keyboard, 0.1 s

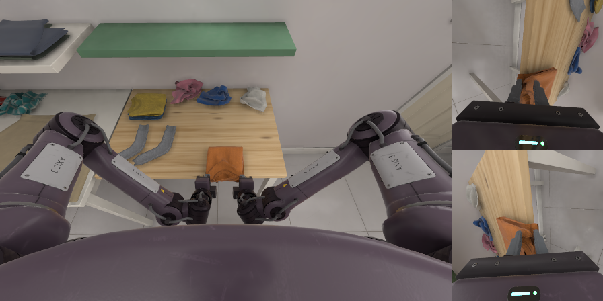R 66 649 254, -4 67 74, -3 74 -67, 24. L -77 649 257, 4 67 75, -4 -74 67, 24. Base. Head 0 58. Camera 679, 0 85 53, 100 0 0

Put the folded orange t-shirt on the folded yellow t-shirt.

R> r2 s5 z2 L> r2 s5 z2
